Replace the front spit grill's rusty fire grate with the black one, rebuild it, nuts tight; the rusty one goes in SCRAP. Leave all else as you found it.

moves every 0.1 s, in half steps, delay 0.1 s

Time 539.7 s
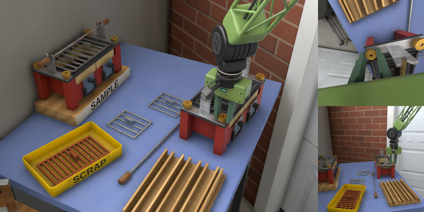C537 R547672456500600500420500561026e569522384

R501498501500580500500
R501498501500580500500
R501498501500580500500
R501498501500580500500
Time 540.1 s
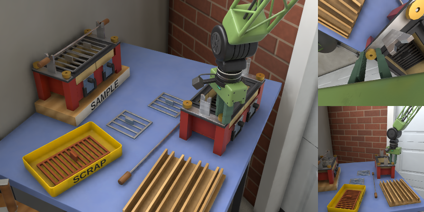C537 R547672456500600500463500593026e569522384

R501498501500580500500
R501498501500582500500
R501498501500582500500
R503498500500580500500
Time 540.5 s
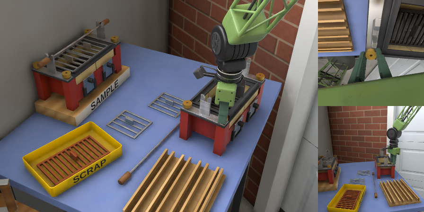C537 R547672456500600500524500597026e569522384

R503498500500580500500
R503498500500580500500
R501498501500560500500
R501498501500526500500
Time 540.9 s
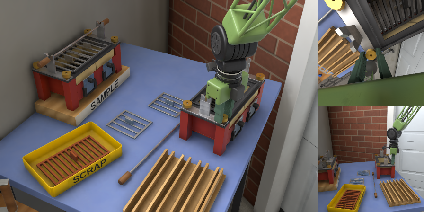C537 R547672456500600500581500559026e569522384

hold
hold
R503498500500500500510
R503498500500500500507
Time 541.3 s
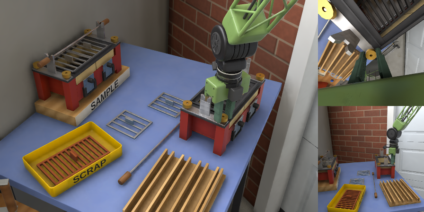C537 R547672456500600500587500549026e569522384

R500500500
hold
R500500500500490500500
R501498499500462500500
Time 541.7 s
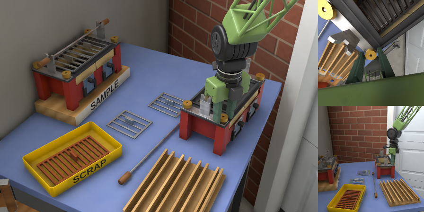C537 R547672456500600500587500550033e569522384

R500500500500434500500
R500502500500420500500
R500500500500418500500
R500500500500420500500
